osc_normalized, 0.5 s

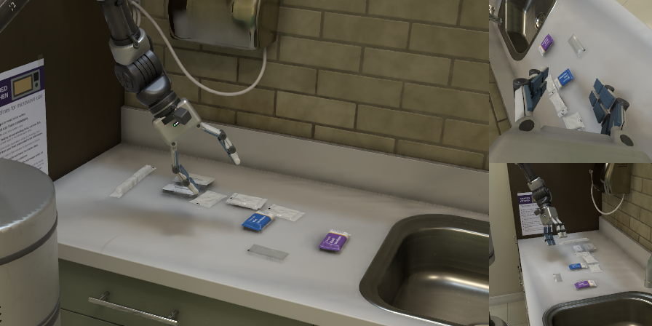R 179 -525 139, -31 -53 -79, 11 80 -58, 90. Camera -1269 42 768, 85 -37 -36, -38 -92 5

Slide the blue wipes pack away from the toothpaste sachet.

[0.004, -0.180, -0.110, 0.043, -0.514, -0.180, -0.37]
